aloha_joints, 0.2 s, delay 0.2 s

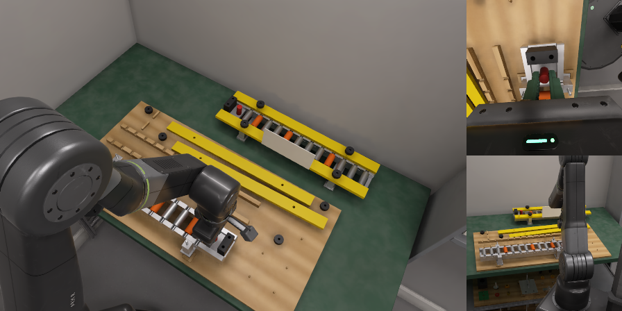R joints 51 33 105 0 42 -94, 255 -350 90, 0 0 -100, -67 74 0, 15. Torso joints 445. Base. Camera -32 -258 905, 51 -21 -84, -28 -96 6
[0.898, 0.568, 1.836, 0.000, 0.738, -1.635, 0.14, 0.445, 0.000, 0.000, 0.000]

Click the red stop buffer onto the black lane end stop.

[0.897, 0.590, 1.842, 0.001, 0.711, -1.636, 0.00, 0.445, 0.000, 0.000, 0.000]
